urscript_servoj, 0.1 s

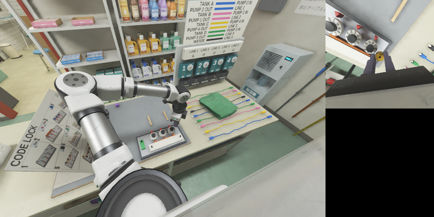R joints -24 109 100 124 79 71 -141, 566 -239 101, 1 0 -100, 71 -70 0, 23. Torso joints 639. Base. Camera 245 -29 630, 64 -24 -73, -36 -93 0
servoj([-0.4167, 1.9100, 1.7438, 2.1558, 1.3770, 1.2478, -2.4679])
rq_move(201)
set_torso([0.639])
set_base([0.000, 0.000, 0.0000])

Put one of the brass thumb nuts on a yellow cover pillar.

servoj([-0.4169, 1.9151, 1.7386, 2.1629, 1.3762, 1.2491, -2.4751])
rq_move(220)
set_base([-0.017, 0.000, 0.0000])
